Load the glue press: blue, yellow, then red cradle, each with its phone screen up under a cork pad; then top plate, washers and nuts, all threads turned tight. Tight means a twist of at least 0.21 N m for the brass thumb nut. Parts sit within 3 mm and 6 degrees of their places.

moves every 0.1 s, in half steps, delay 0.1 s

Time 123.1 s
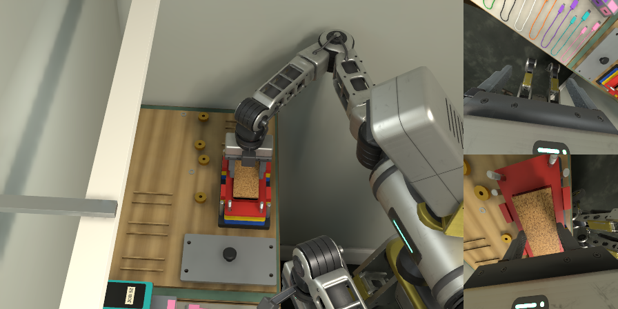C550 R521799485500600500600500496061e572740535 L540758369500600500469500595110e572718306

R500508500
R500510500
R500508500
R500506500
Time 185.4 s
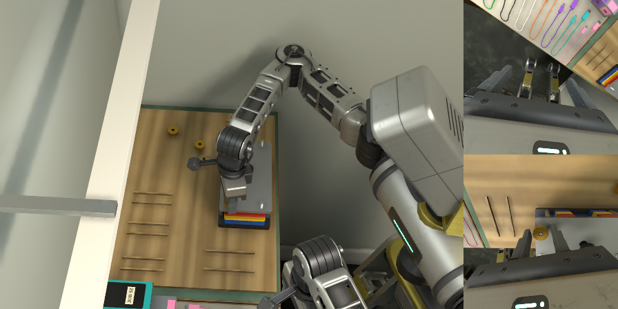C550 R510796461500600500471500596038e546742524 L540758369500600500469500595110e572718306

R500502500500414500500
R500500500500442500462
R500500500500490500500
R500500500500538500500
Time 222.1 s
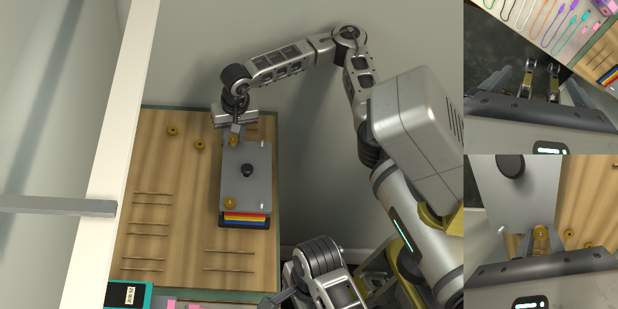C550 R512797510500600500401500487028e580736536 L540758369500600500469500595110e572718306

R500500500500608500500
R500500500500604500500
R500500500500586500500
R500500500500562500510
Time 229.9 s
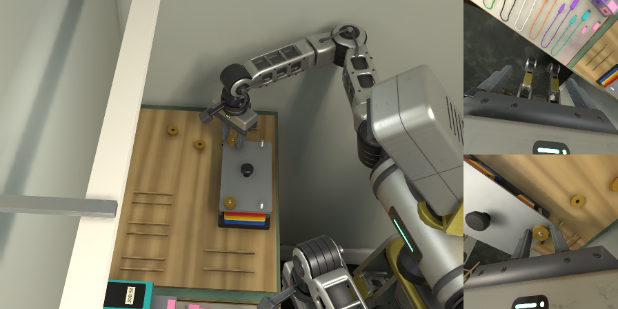C550 R512797510500600500423500564038e579736536 L540758369500600500469500595110e572718306

R500500500500394500500
R500500500500392500500
R500500500500392498500e498502500
R500500500500392498500
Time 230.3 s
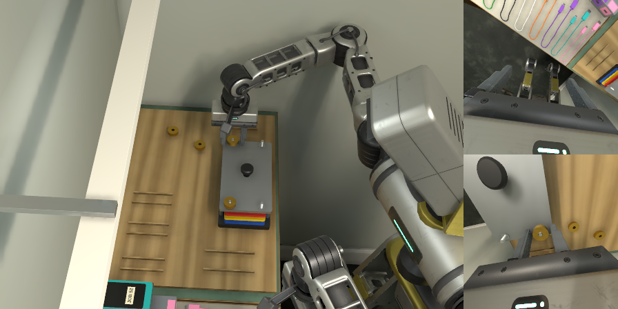C550 R512797510500600500400500492038e580736536 L540758369500600500469500595110e572718306

R500500500500392500500
R500500500500392500500e502506502
R500500500498392500500
R500500500498390500500
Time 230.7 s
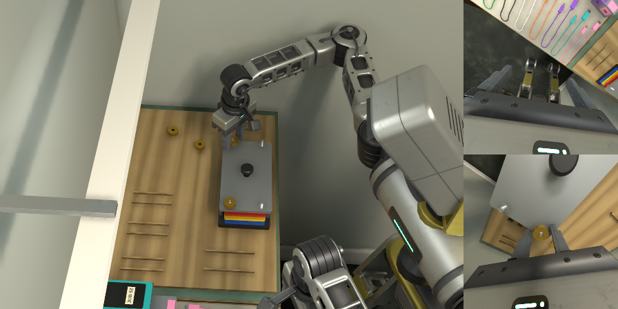C550 R513797510500600500438500421038e579737536 L540758369500600500469500595110e572718306

R502500500500392500500
R500500500500392500500
R498500500500392500500
R500500500500392500500e498508500
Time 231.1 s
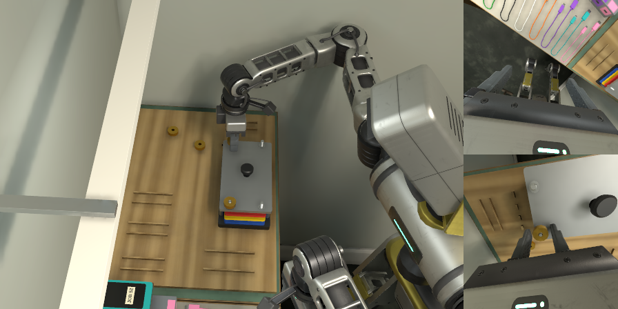C550 R513797510500600500517500401038e580736536 L540758369500600500469500595110e572718306

R500500500500392500500
R500500500500392500500
R500500500500392498500
R500500500500392498500
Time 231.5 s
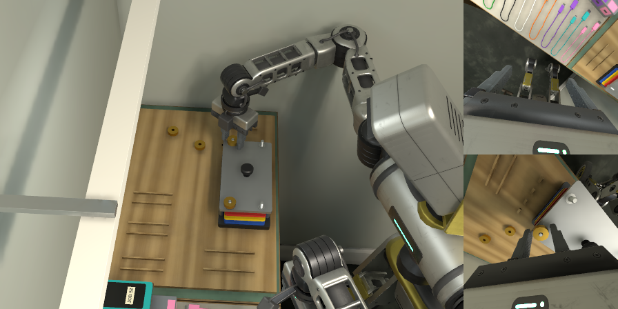C550 R512797510500600500584500445038e580737536 L540758369500600500469500595110e572718306

R500500500500392500500
R500500500500390500500e500502500
R500500500500390500500
R500500500498392500500
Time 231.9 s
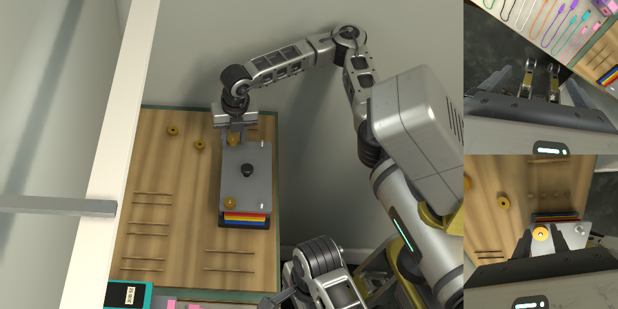C550 R513797510500600500597500525038e579736536 L540758369500600500469500595110e572718306

R500500500500392498500
R500500500500392498500e496508501
R500500500500392500500
R500500500500396500500
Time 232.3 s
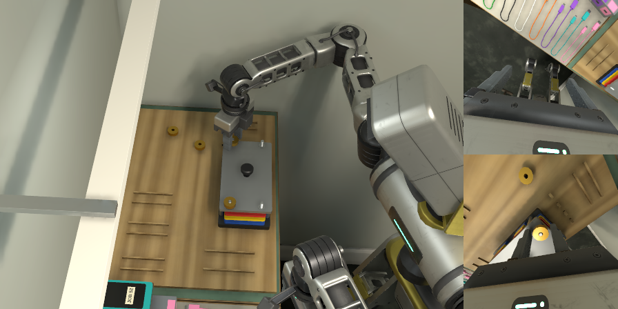C550 R513797510500600500547500588038e579737536 L540758369500600500469500595110e572718306

R500500500500416500500
R500500500500442500462
R500500502500490500500
R500500500500536500500
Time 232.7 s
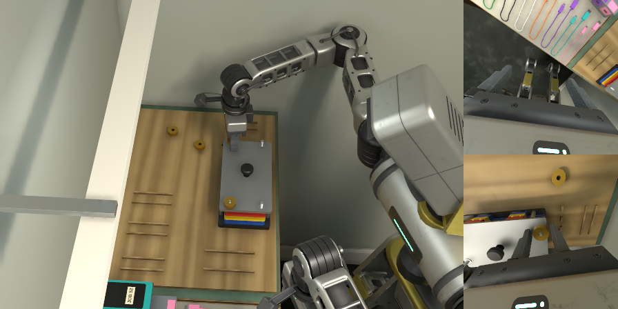C550 R512797510500600500485500599036e580737536 L540758369500600500469500595110e572717306

R500500500500574500500
R500500500500598500500e502506502
R500500500500608500500
R500500500500608500500
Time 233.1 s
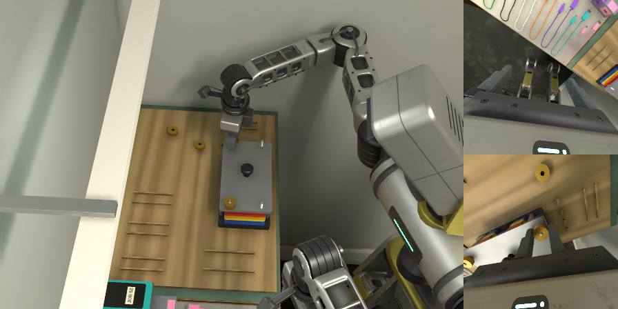C550 R513797510500600500534500594029e580737536 L540758369500600500469500595110e572718306

R500500500500608500500
R500500500500608500500
R500500500500608502500e500504500
R500500500502610502500
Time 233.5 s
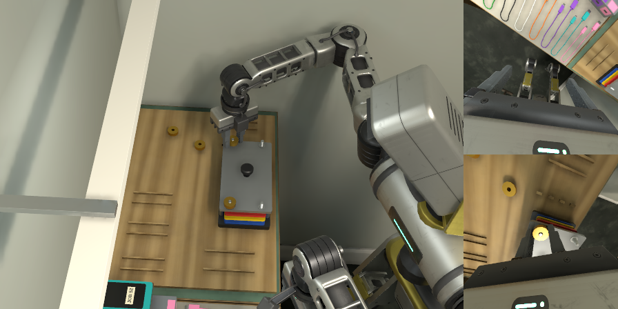C550 R512797510500600500592500539029e579736536 L540758369500600500469500595110e572718306

R500500500502610500500
R500500500500608500500
R500500500500608502500
R500500500500608502500e500504500
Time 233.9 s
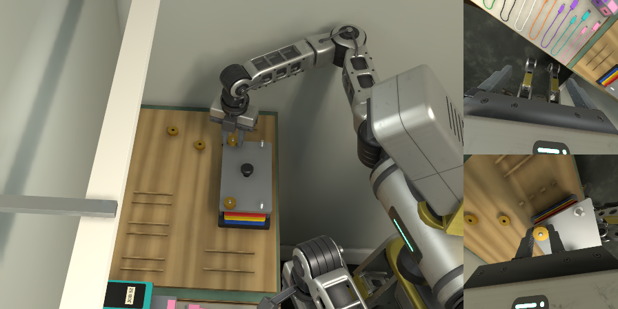C550 R512798510500600500591500458029e579736536 L540758369500600500469500595110e572718306

R500500500500608500500
R500500500500608500500
R500500500502608500500
R500500500502608500500
